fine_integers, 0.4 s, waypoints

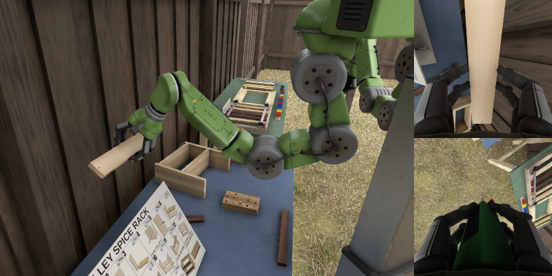R 551 -453 435, 32 -18 -93, 90 35 24, 17, tips 20 -16 144, 18 18 145, -18 18 145, -18 -18 145. L 370 607 387, 35 49 -80, 56 57 60, 44, tips 18 30 146, 18 -30 146, -18 -30 146, -18 30 146. Base. Camera -409 689 790, 82 -36 -43, -39 -92 3
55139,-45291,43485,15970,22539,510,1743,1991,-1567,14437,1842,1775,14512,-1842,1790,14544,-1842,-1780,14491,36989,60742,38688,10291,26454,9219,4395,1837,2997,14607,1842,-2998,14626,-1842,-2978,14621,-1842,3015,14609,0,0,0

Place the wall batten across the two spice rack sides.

55209,-45981,43269,15997,22562,566,349,1852,1319,12749,1842,-2421,11815,-1742,-2305,12045,-1842,2228,12091,37072,60054,39031,10314,26450,9278,3028,1837,1052,14017,1842,-185,13680,-1842,-187,13632,-1842,225,13663,3,-39,0
